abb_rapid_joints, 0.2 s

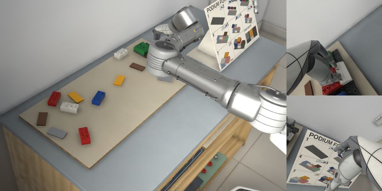R joints 83 60 -40 101 -109 100 -128, 610 -178 299, 0 0 -100, 100 0 0, 104, tips 9 -10 133, 25 112 135, 7 113 135, -11 113 131. L joints 82 39 -81 89 51 -78 91, 779 98 60, -1 0 -100, -96 -29 1, 8, tips 16 -33 135, 17 -67 135, 7 -47 80, -11 -44 72. Torso joints 573. Base. Camera -295 985 979, 60 -45 -66, -54 -84 9
T_ROB_R: MoveAbsJ [83.5,60.3,-40.3,100.8,-108.5,99.9,-128.1], vmax, fine, tool0;
T_ROB_R: g_MoveTo 103.7;
T_ROB_R: Set_thumb [8.8,-10.0,133.1];
T_ROB_R: Set_index [24.9,112.2,134.9];
T_ROB_R: Set_middle [6.5,112.7,135.3];
T_ROB_R: Set_ring [-11.4,113.1,131.3];
T_ROB_L: MoveAbsJ [81.8,38.6,-80.8,88.8,51.5,-78.0,90.8], vmax, fine, tool0;
T_ROB_L: g_MoveTo 8.0;
T_ROB_L: Set_thumb [15.6,-32.9,134.6];
T_ROB_L: Set_index [16.8,-67.4,134.9];
T_ROB_L: Set_middle [7.0,-46.7,80.3];
T_ROB_L: Set_ring [-10.7,-43.5,71.7];
Set_torso [572.8];
Set_base [0.0,0.0,0.0];

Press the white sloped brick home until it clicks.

T_ROB_L: MoveAbsJ [81.6,38.7,-80.8,89.3,51.3,-78.2,91.0], vmax, fine, tool0;
T_ROB_L: Set_thumb [15.7,-32.9,134.5];
T_ROB_L: Set_index [16.6,-67.9,135.0];
T_ROB_L: Set_middle [7.0,-46.6,80.2];
T_ROB_L: Set_ring [-10.7,-43.8,71.4];
Set_base [-0.1,0.0,0.0];
